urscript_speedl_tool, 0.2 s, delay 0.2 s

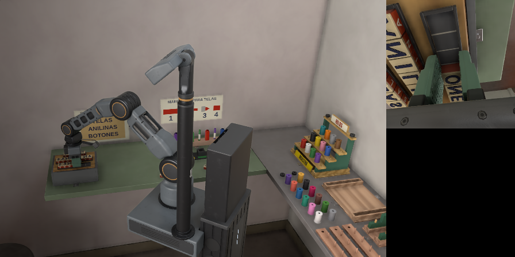R -519 997 1516, 1 100 -1, 24 -1 -97, 23. Base. Camera 1095, 1 47 88, 100 -3 0

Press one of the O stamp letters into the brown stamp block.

speedl(in_tool([0.000, -0.002, 0.010, 0.00, 0.00, 0.00]), a=5)
rq_move(152)
set_base([0.000, 0.000, 0.00])
